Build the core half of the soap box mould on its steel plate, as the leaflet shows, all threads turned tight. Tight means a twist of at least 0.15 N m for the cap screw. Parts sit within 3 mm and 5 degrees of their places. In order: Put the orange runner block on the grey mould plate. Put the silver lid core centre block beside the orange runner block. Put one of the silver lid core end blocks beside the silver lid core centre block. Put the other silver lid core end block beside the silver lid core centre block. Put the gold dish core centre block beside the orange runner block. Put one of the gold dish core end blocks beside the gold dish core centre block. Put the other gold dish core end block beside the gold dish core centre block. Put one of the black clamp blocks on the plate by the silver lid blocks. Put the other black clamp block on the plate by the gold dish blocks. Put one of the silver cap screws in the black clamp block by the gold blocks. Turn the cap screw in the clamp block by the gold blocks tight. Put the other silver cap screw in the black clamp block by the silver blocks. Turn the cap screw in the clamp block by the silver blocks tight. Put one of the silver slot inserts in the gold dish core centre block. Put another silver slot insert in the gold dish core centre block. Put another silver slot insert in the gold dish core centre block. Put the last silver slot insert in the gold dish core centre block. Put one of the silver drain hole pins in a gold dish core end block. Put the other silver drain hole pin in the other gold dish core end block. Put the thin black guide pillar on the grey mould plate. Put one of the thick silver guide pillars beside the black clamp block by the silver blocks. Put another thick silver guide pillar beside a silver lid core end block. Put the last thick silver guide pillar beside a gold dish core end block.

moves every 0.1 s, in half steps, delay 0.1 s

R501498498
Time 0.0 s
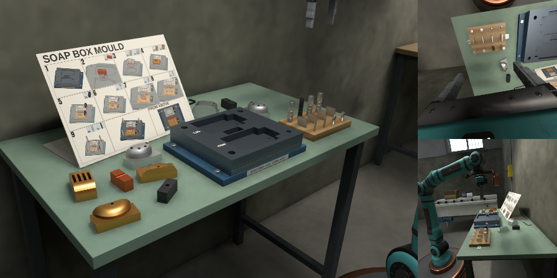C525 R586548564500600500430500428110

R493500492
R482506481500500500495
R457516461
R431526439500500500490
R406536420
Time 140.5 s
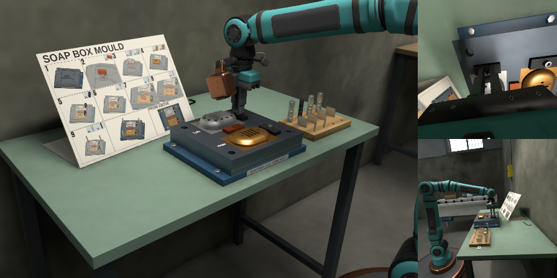C525 R526607529500600500564500423012

R501502498501646502500
R501502498500648500500
R501502498500648500500
R501502498500648500500
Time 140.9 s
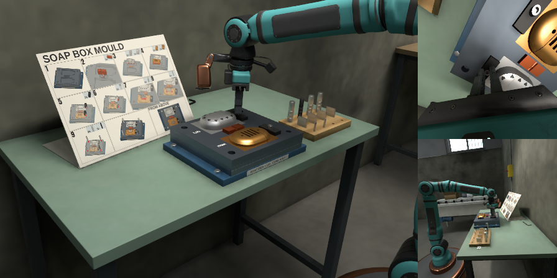C525 R526607530500600500486500401012

R501502498501646502500
R501502498501646502500
R501502498501646502500
R501502498498646501500
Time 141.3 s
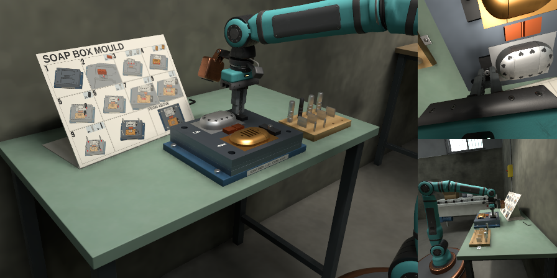C525 R526607530500600501417500444012

R501502498498646501500
R501502498498648501500
R501502496500648500500
R501502496500648500500
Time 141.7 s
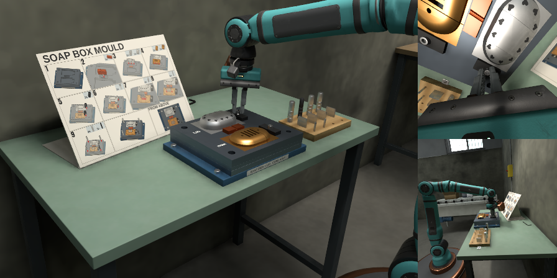C525 R526607530499600500403499523012

R501502496500646500500
R499502496498646501500
R499502496498646501500
R499500498498646501500
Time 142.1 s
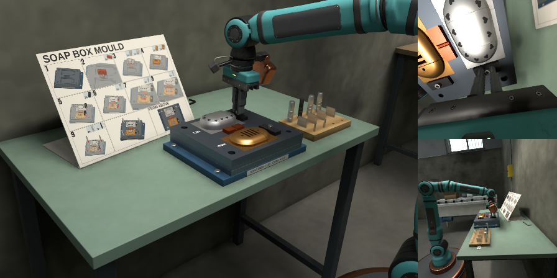C525 R526607530500600501451499587012

R499500498498646501500
R499500498498640501500
R499500498499602502500
hold
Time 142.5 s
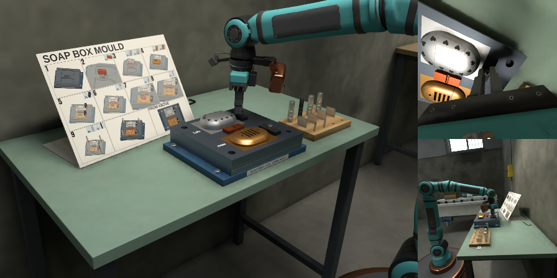C525 R526607529500600500530500595012

hold
hold
R499500498500502500500
hold
